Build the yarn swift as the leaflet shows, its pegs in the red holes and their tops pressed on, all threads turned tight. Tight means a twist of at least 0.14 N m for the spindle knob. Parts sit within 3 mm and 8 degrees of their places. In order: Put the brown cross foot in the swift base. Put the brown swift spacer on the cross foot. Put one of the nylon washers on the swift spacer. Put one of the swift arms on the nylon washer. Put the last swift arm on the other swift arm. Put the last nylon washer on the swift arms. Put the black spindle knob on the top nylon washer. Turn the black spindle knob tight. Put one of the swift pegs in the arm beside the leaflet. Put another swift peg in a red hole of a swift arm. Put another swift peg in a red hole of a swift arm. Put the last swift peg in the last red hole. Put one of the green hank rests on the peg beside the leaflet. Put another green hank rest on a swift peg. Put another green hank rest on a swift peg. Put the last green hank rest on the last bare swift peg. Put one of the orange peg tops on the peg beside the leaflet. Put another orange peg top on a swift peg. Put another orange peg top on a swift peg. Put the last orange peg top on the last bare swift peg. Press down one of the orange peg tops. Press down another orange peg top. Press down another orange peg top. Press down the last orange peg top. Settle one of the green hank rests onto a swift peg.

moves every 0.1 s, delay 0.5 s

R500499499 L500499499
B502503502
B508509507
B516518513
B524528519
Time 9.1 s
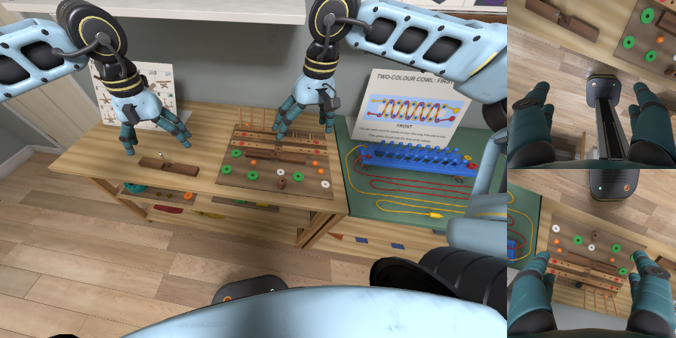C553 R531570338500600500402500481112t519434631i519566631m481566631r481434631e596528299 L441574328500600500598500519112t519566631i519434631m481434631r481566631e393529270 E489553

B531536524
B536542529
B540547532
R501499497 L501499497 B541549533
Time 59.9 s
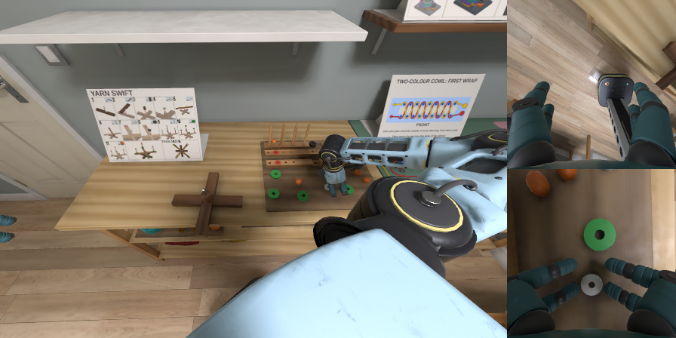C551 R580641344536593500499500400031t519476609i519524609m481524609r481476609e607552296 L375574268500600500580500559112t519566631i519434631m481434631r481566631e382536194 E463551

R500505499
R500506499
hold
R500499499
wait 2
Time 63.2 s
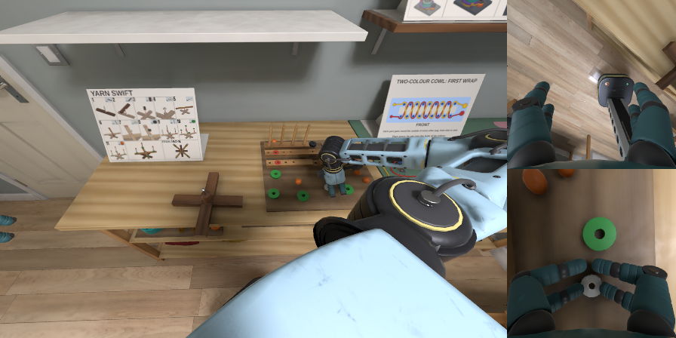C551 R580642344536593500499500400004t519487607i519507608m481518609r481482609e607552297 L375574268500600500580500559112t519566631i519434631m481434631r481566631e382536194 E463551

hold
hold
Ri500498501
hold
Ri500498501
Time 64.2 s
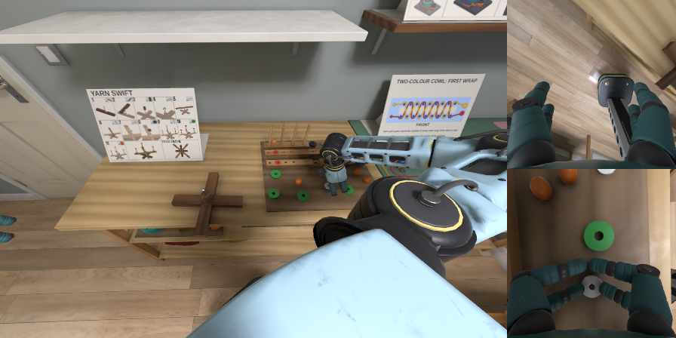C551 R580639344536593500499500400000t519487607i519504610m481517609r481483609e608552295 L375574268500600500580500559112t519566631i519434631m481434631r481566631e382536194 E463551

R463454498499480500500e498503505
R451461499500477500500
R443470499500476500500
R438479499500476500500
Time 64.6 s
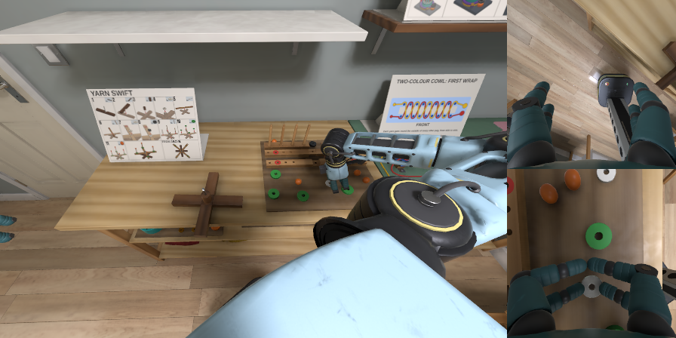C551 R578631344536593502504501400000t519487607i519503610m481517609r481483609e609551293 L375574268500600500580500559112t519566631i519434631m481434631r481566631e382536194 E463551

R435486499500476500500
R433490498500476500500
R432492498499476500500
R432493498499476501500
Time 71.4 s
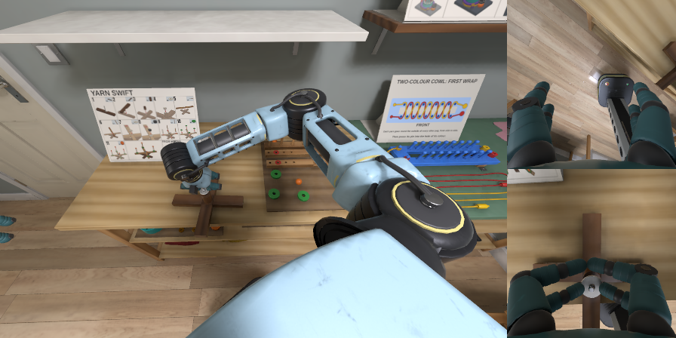C551 R458626334500594535600500498000t519487607i519503610m481517609r481483609e529557336 L375574268500600500580500559112t519566631i519434631m481434631r481566631e382536194 E463551

hold
hold
Rt500498503i500500504m500499502r500501502
Rt500488515i500513515m500510513r500491513
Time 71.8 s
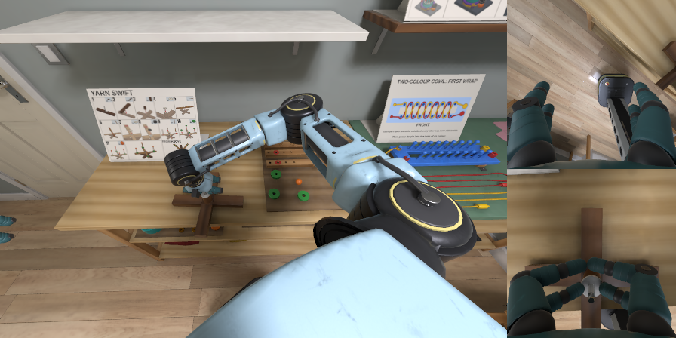C551 R458628334500594535600500498000t519487607i519503610m481517609r481483609e529558336 L375574268500600500580500559112t519566631i519434631m481434631r481566631e382536194 E463551

Rt500471523i500537523m500529522r500471522
Rt500455519i500551518m500542521r500458520
Rt500460509i500548508m500539511r500461511
Rm500523502r500477502
Rt500491499i500518497m500511499r500489499
Rm500505499r500495499
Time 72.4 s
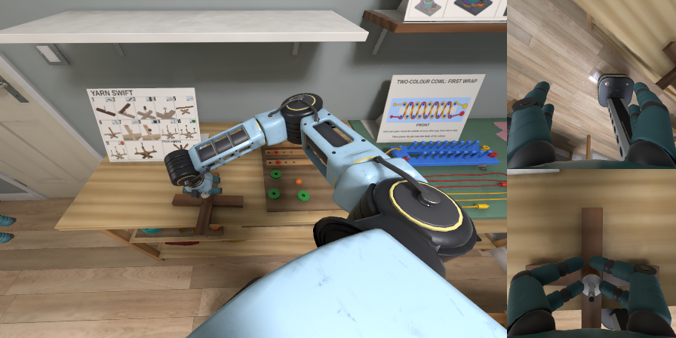C551 R457628334500594535600501499024t519474623i519514624m481526621r481474621e529558336 L375574268500600500580500559112t519566631i519434631m481434631r481566631e382536194 E463551

Ri500505498
R501495500t500511499i500490499m500489499r500511499
R501486500t500512500m500489500r500511500
R501473500t500510499i500489499m500489499r500511499
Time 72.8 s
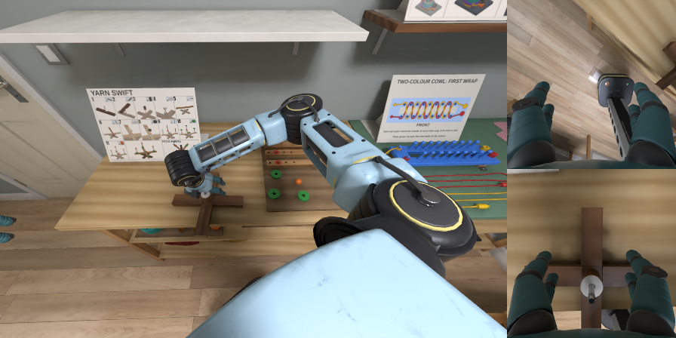C551 R457629334500594535600501499111t519435632i519562632m481563632r481437632e529558336 L375574268500600500580500559112t519566631i519434631m481434631r481566631e382536194 E463551

R502461500t500511500i500489500m500489500r500510500
R504452500500501500500t500511500i500488500m500489500r500511500
R507447502499503500500t500512500i500488500m500488500r500512500
R516450505498507500500t500511500i500489500m500489500r500511500
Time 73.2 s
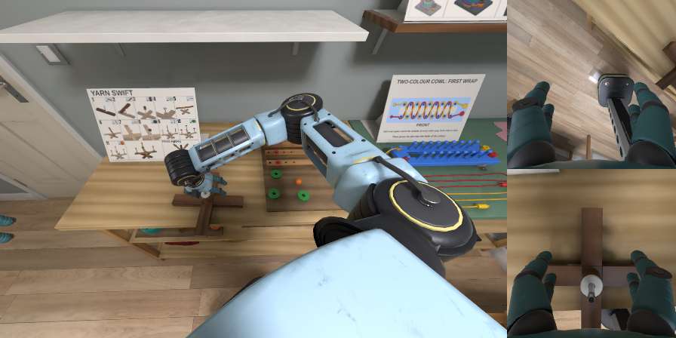C551 R457627334500594535600501499098t519443631i519557632m481557632r481443632e529558336 L375574268500600500580500559112t519566631i519434631m481434631r481566631e382536194 E463551

R529457510497512500500t500511500i500489500m500489500r500511500
R543468514496517500500t500511500i500488500m500488500r500511500
R556480518495521500500t500503500i500495500m500495500r500505500
R564491521495523500500t500513497i500481496m500481496r500519496
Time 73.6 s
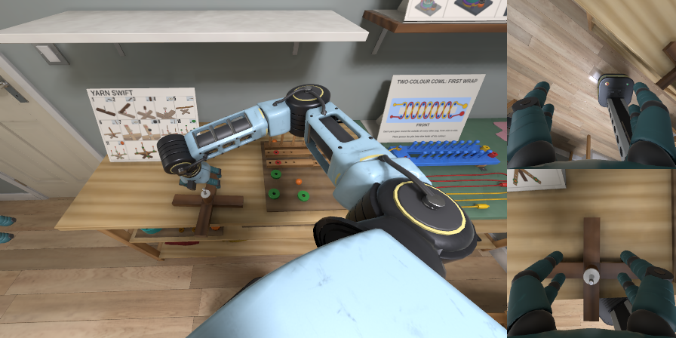C551 R458613334500594535600501498072t519456631i519544631m481545631r481455631e531551337 L375574268500600500580500559112t519566631i519434631m481434631r481566631e382536194 E463551

R568500523494524500500t500504499i500495499m500495499r500505499
R569505523494524501500t500514497i500480495m500480495r500520495e561502490
R569508523494524501500t500496501i500505501m500505501r500496501
R569510522495524502500
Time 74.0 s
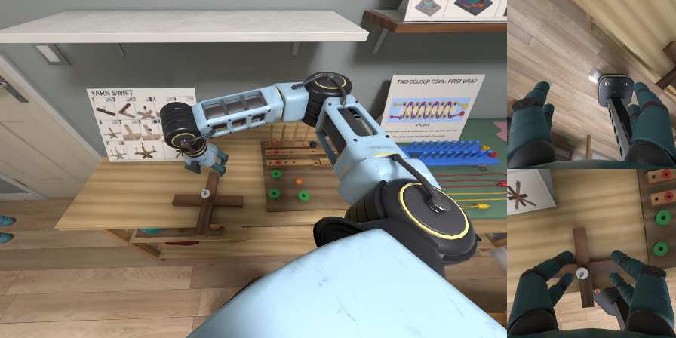C551 R473600339505595530597502478048t519468631i519532631m481532631r481467631e543547338 L375574268500600500580500559112t519566631i519434631m481434631r481566631e382536194 E463551

R569511522495524502500
R569512522495524502500i500505501m500505501
R568511522496524502500
R568511522496524503500
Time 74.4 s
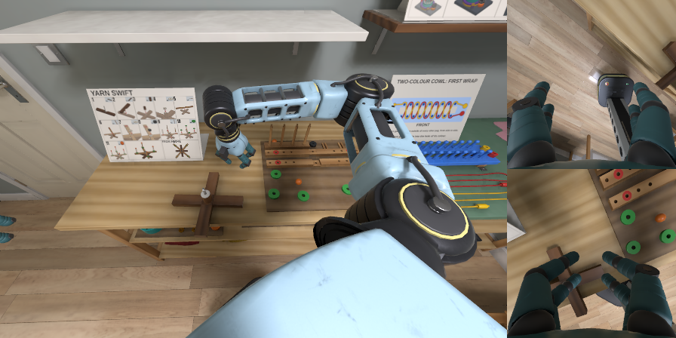C551 R492601346510597523589501455024t519478629i519519629m481519629r481480629e564548335 L375574268500600500580500559112t519566631i519434631m481434631r481566631e382536194 E463551

R568511522496524503500
R568511522497523504500
R569510522497523504500
R568510522498523504500
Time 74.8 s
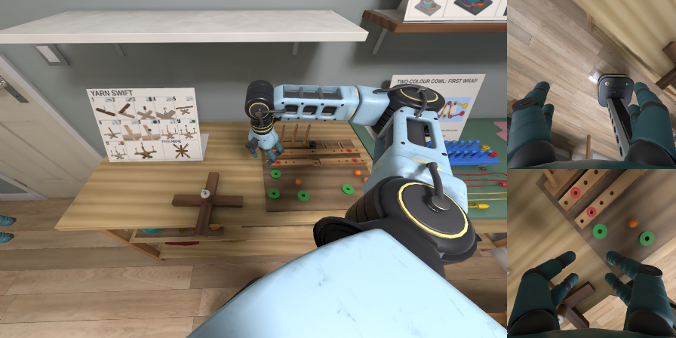C551 R515605354512598514574501432041t519471631i519528631m481529631r481472631e583550326 L375574268500600500580500559112t519566631i519434631m481434631r481566631e382536194 E463551

R568510522498523504500
R568512522498523504500e516501478
R567514521499523504500e513503481 Le499502502
R565518520499523504500
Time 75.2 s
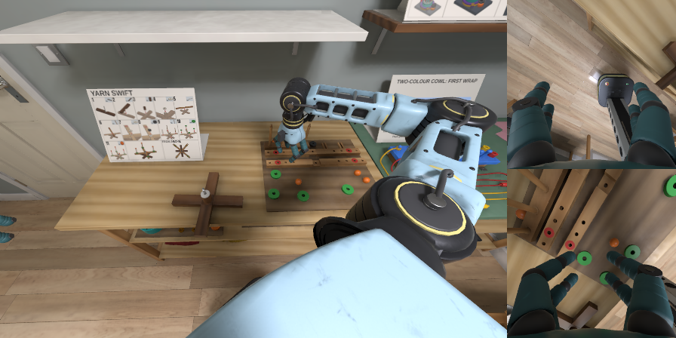C551 R538609361509599506553501415042t519471631i519529631m481529631r481471631e596551314 L375574268500600500580500559112t519566631i519434631m481434631r481566631e382536194 E463551

R562523519500522504500
R553528516500518504500
R539531512501512502500
R524528507501507501500
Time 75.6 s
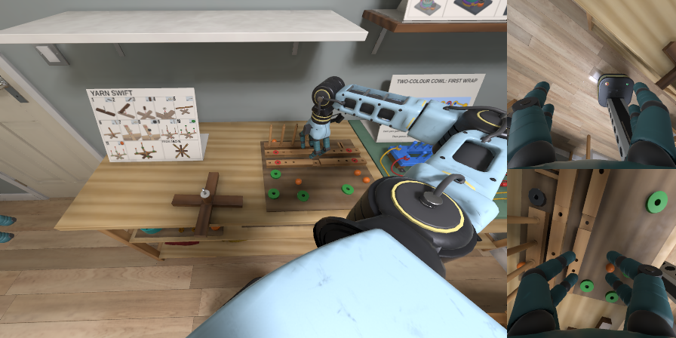C551 R560613369505600501528500404042t519471631i519529631m481529631r481471631e602551306 L375574268500600500580500559112t519566631i519434631m481434631r481566631e382536194 E463551

R511523503
R504515500
R500507499
hold
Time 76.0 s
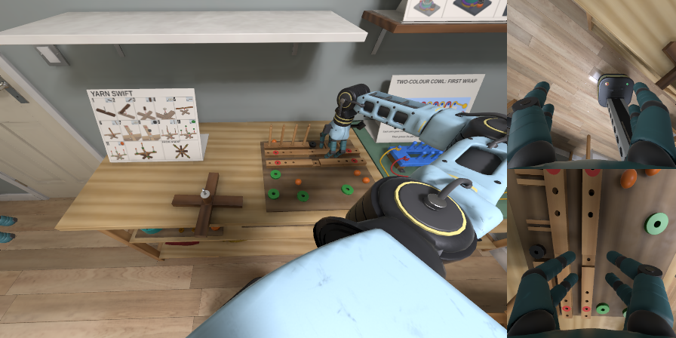C551 R579622375500600500506500400042t519471631i519529631m481529631r481471631e603552304 L375575268500600500580500559112t519566631i519434631m481434631r481566631e381537194 E463551

hold
hold
hold
hold
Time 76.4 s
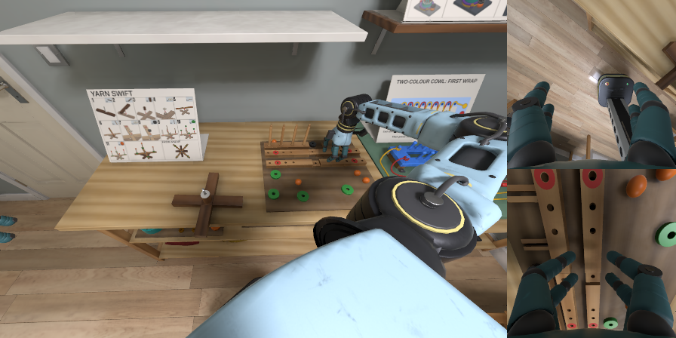C551 R582629376500600500503500400042t519471631i519529631m481529631r481471631e603552305 L375575268500600500580500559112t519566631i519434631m481434631r481566631e382537194 E463551

R499499499
hold
R499499499
R499499498
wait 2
R500499499
R500500499
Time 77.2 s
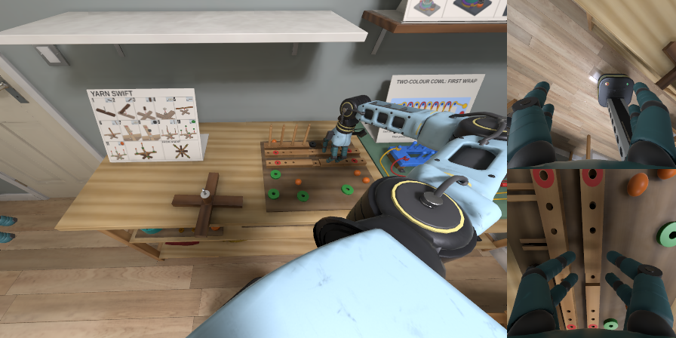C551 R581629376500600500503500400042t519471631i519529631m481529631r481471631e603552305 L375575268500600500580500559112t519566631i519434631m481434631r481566631e382537194 E463551

R500506498
R500513497
R500520497
R500522498
R500520498
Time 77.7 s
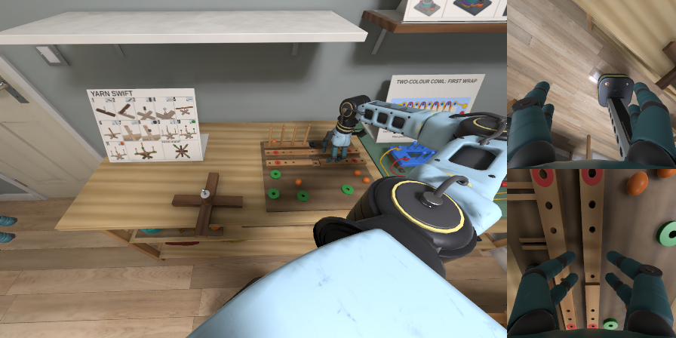C551 R581629376500600500503500400042t519471631i519529631m481529631r481471631e603552305 L375575268500600500580500559112t519566631i519434631m481434631r481566631e382537194 E463551

R501515499500500500500
hold
R500503498
hold
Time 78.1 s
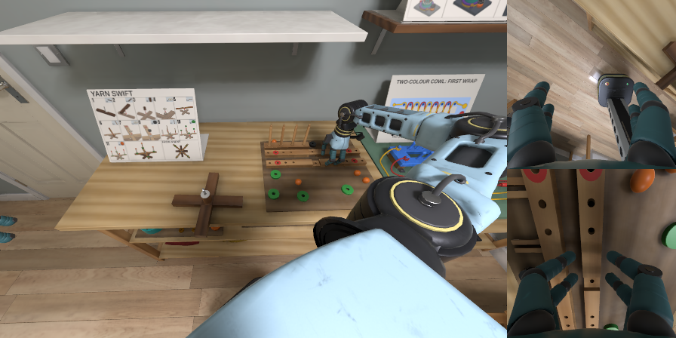C551 R581635375500600500503500400042t519471631i519529631m481529631r481471631e602552306 L375575268500600500580500559112t519566631i519434631m481434631r481566631e382537194 E463551

hold
hold
Rt500505500i500495500m500494500r500505500
Rt500510500m500490500r500510500
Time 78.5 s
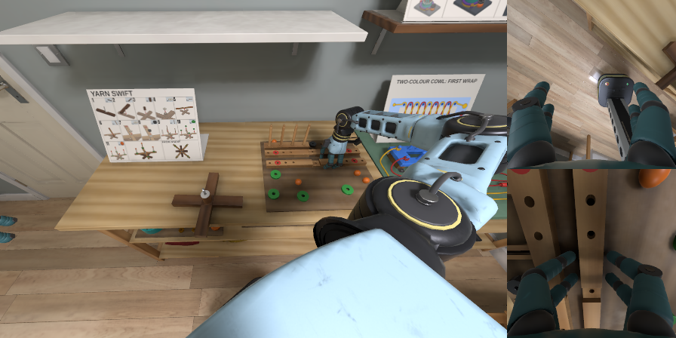C551 R581639375500600500503500400042t519471631i519529631m481529631r481471631e601552308 L375575268500600500580500559112t519566631i519434631m481434631r481566631e382537194 E463551

Rt500507500m500495500r500504500
Rt500504500i500495500m500495500r500504500
Rt500498500m500500499r500498500
Rt500501500i500500501m500499500r500501500
Rt500511497i500485495m500484495r500516495
